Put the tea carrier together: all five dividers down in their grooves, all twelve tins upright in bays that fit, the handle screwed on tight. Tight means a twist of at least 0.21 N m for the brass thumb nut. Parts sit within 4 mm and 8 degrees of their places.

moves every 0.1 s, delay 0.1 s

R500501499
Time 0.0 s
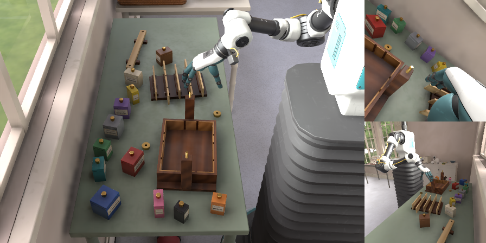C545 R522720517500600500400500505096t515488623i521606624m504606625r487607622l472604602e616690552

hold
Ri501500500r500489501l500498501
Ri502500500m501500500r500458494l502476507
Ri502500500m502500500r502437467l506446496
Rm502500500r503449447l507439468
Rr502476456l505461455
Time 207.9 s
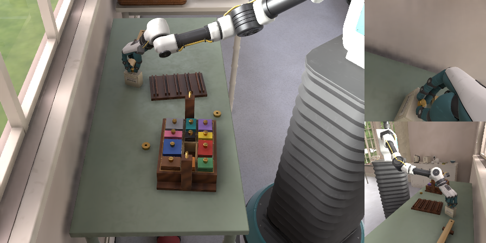C545 R456740566496600502408496539009t515535625i525558626m507559625r490540566l479539559e561681555

Rt501507498i499496498m500498499r500500499l500500499
Rt501510497i499496498r500500497l501500497
Rm500498499
R501495500r500500497
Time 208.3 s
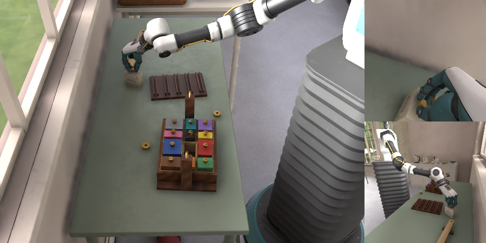C545 R456740566496600502408496539008t515536624i524557626m506558625r490540564l479539558e561681555

R501485499t501508498m500497499r500500497l500500497
R502470497500496501500
R505456492500491500500r500500497
R510451484500486500500l500501498
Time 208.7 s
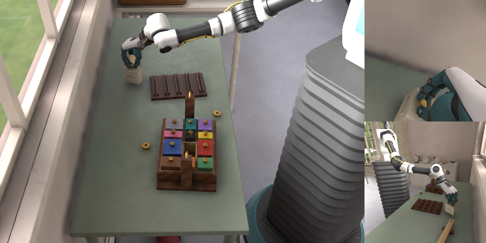C545 R456733566496600501407495537007t514536624i524557626m507558625r491540561l479539554e562680559

R513456477500482500500
R517467471500480500500r499501498
R518475466500479499500
R520483462500479499500l500501499
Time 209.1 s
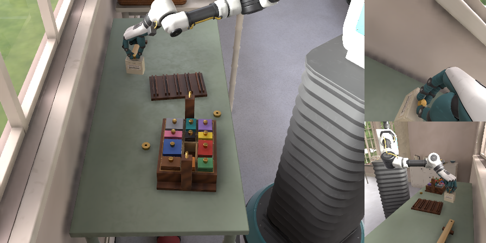C545 R461717557495600501401495514007t514536625i524557626m507558625r490540559l479540553e566671574

R521488460499478499500r500502499
R522492459499478500500
R522495459499478500500
R522498459500479500500
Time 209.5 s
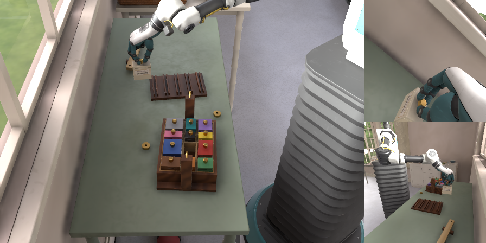C545 R469713542495600500401495485007t514536625i524557626m507558625r490542557l478541552e568663582

R521500459500479500500
R521500459500479499500
R521500459499479500500
R522500459499479500500
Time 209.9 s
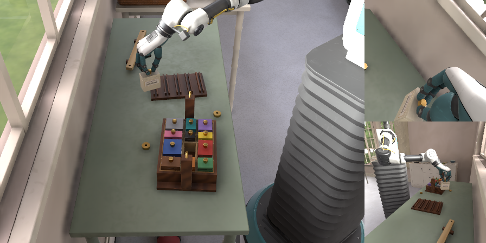C545 R477712526496600499409496458007t514536625i524557626m507558625r490542557l478541552e569665582

R522501459500479500500
R522500459500479500500
R522501459500479499500
R521500460500480499500
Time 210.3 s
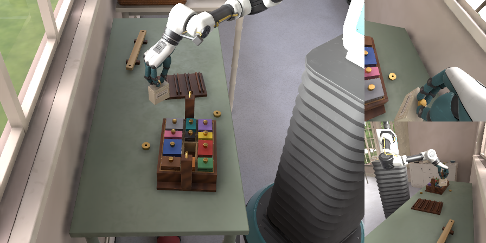C545 R486712510496600497425495434007t514536625i524557626m507558625r490542557l478541552e570672577

R521500459500479500500
R521500459500479500500
R522501459500479500500
R522501459500479500500
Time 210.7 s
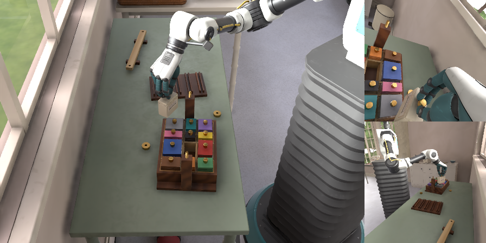C545 R494712495497600497446496416007t514536625i524557626m507558625r490542557l478541552e570683565

R522500459499479500500
R522500459499479500500
R521501460500480500500
R522506459500481500500
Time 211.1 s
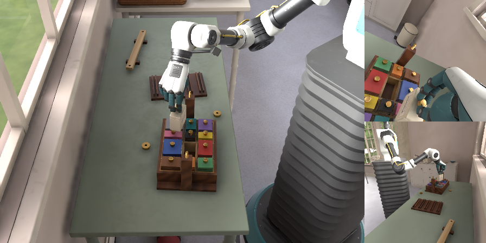C545 R503712479498600495472495404007t514536625i524557626m507558625r490542557l478541552e570691549

R522516459500482499500
R519525466500486499500
R512529479500492500500
R506525492
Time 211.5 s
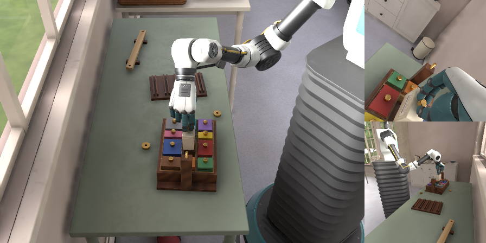C545 R510719464500600495494495400007t514536625i524557626m507558625r490542557l478541552e573697530

R502514499500499500500
Rt502507498m499496498
hold
hold
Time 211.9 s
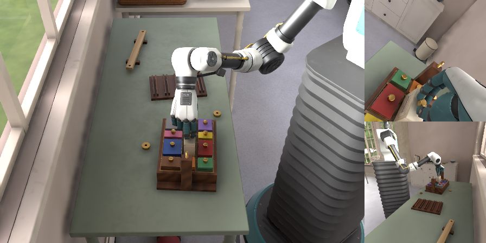C545 R510724464500600495496495400007t515536625i524557626m506558625r490542557l478541552e575699527

R502502500500501501500
R502505500
R502507500499500501500
R502507500
